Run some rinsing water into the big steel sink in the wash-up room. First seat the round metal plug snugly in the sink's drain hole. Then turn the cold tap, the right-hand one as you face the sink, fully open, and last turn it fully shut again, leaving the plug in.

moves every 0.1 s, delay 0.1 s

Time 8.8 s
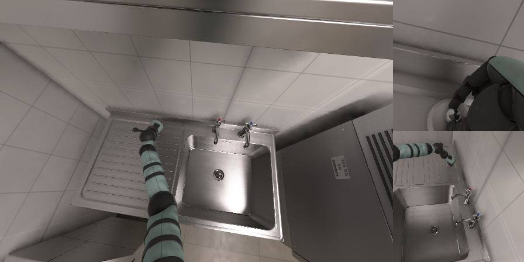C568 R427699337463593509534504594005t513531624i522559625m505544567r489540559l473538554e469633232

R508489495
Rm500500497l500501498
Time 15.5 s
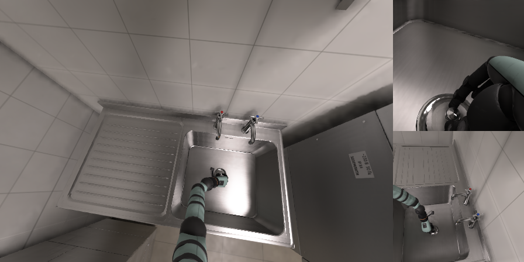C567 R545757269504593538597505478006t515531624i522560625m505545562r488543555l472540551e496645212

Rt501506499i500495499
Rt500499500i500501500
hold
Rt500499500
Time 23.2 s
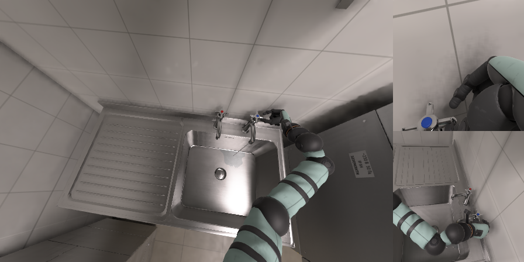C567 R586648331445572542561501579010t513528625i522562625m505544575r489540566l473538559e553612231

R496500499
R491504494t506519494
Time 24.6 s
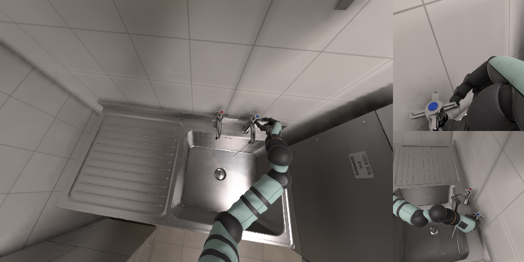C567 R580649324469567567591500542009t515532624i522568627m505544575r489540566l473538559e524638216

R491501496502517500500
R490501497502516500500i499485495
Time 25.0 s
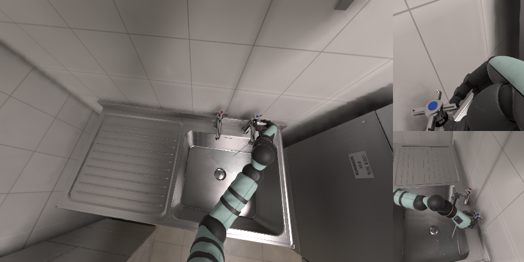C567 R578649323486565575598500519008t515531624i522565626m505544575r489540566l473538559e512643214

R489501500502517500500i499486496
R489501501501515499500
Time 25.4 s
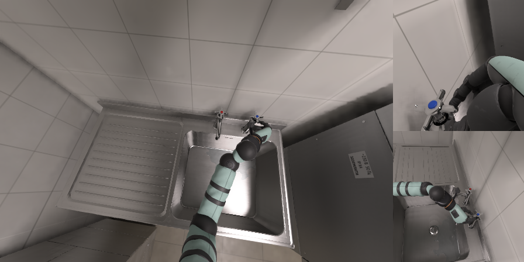C567 R575649323504562579600500494006t515531624i522562626m505544575r489540566l473538559e505643217

hold
R495500502500500500500i499487495
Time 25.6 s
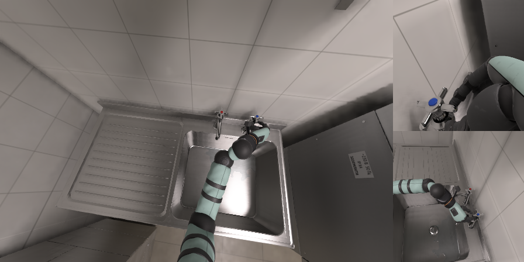C567 R574649323507562578600500491007t515531624i522563626m505544575r489540566l473538559e504643218

Ri499486495
hold
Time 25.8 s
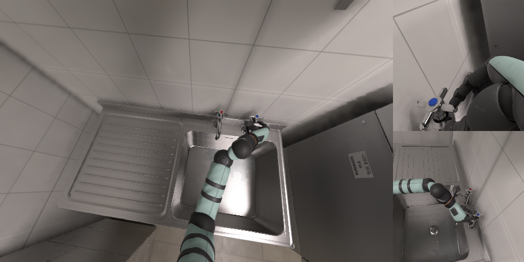C567 R574649323507562578600500491007t515531624i522563626m505544575r489540566l473538559e503643218

hold
R502499502t500498500i499487495
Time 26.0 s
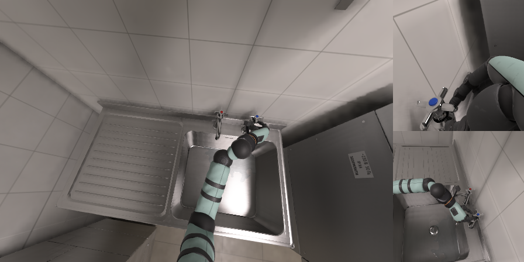C567 R574649323507562578600500490007t515531624i522563626m505544575r489540566l473538559e503643218

R508496501t500494500i499491495
R506490495t500491500i500498497
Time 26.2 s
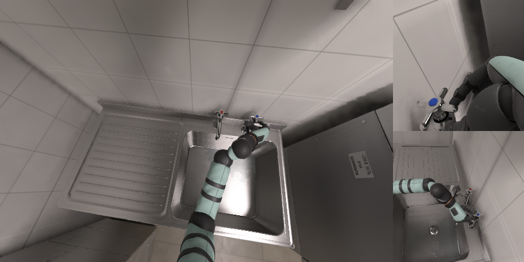C567 R574649323507562578600500491006t515531624i522561625m505544575r489540566l473538559e504643218

R501485487t500489500i501507499
R500483478500499500500t500489500i502518503
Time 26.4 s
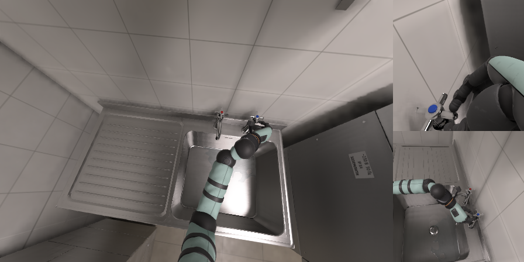C567 R576647322507562578600500491008t515526624i521556622m505544575r489540566l473538559e505642218

R501479472501498500500t500489500i502521503
R501476464502497500500t500488500i502520503
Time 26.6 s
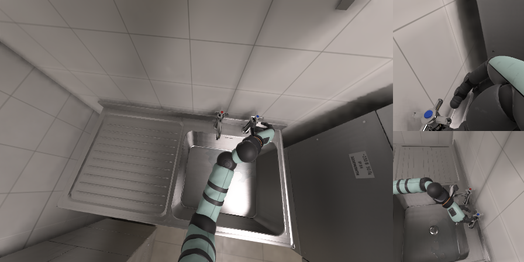C567 R576643318507562578600500492019t515520624i522564623m505544575r489540566l473538559e504643216

R502475460502496500500t500488500i501516501
R502477462502496500500t500490500i501511500
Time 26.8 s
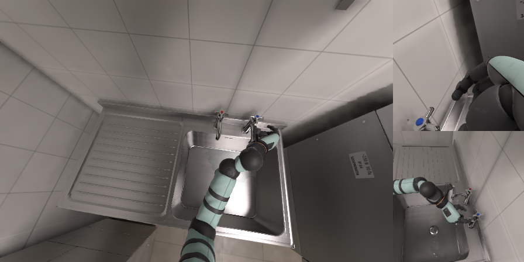C567 R576638310505560580600500494033t515513624i523578625m505544575r489540566l473538559e504645211

R502479468502497500500
R501483474502498500500
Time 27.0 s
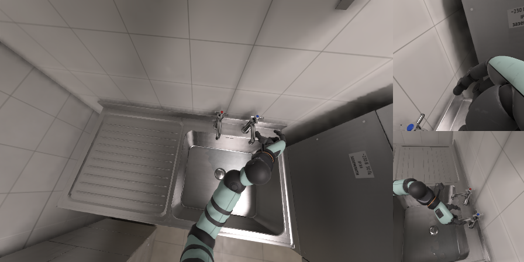C567 R576633301503559580600500497044t515506624i524587626m505544575r489540566l473538559e503646206

R501486480501498500500
R500490483501498500500
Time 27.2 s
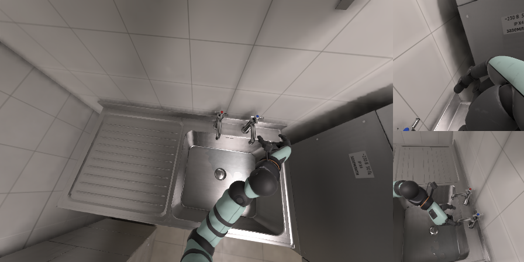C567 R577629295502558581600500498048t515503624i524589625m505544575r489540566l473538559e503647202

R500494490
R499499497500499500500
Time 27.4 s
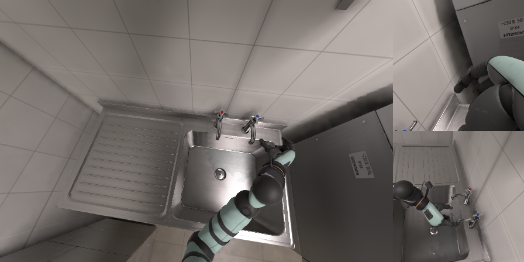C567 R577626291501558582600500499048t515503624i524589625m505544575r489540566l473538559e503647199

hold
hold
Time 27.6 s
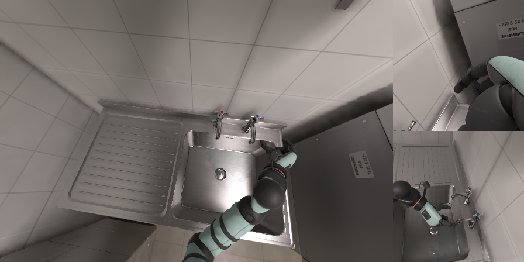C567 R577626290500558582600500500048t515503624i524589625m505544575r489540566l473538559e503647198

hold
hold
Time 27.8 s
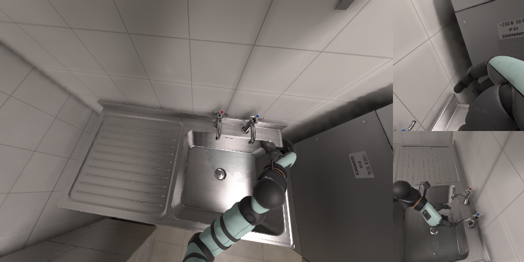C567 R577626290500558582600500500048t515503624i524589625m505544575r489540566l473538559e503647198

hold
hold
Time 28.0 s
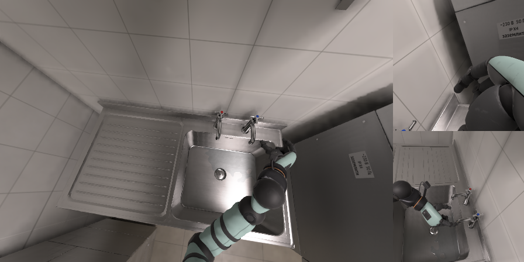C567 R577626291500558582600500500048t515503624i524589625m505544575r489540566l473538559e503647198

hold
hold
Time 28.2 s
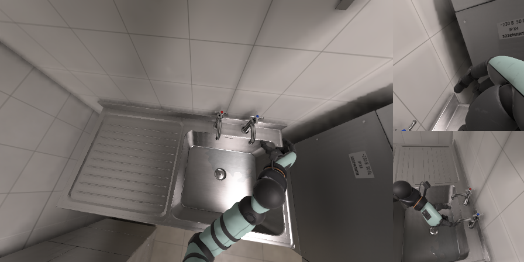C567 R577626291500558582600500500048t515503624i524589625m505544575r489540566l473538559e503647198

hold
hold
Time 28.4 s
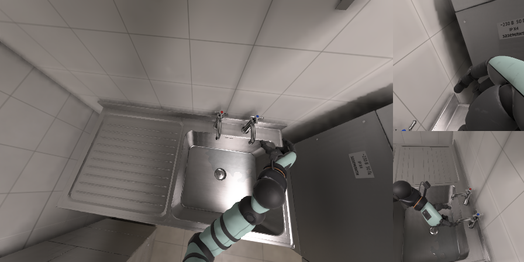C567 R577626291500558582600500500048t515503624i524589625m505544575r489540566l473538559e503647198

hold
hold
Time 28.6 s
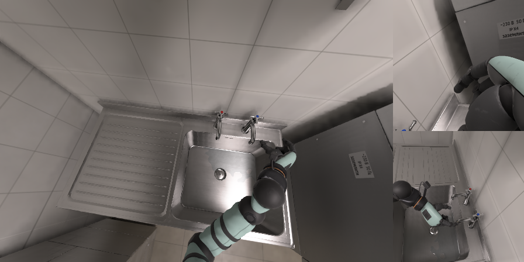C567 R577626291500558582600500500048t515503624i524589625m505544575r489540566l473538559e503647198

hold
hold
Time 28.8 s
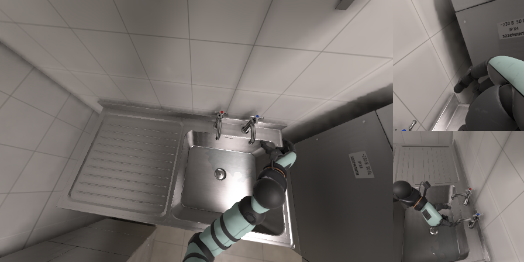C567 R577626291500558582600500500048t515503624i524589625m505544575r489540566l473538559e503647198

hold
hold
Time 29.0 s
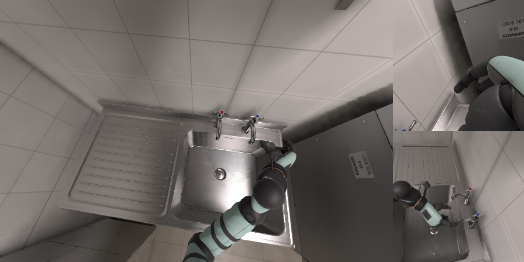C567 R577626291500558582600500500048t515503624i524589625m505544575r489540566l473538559e503647198

done
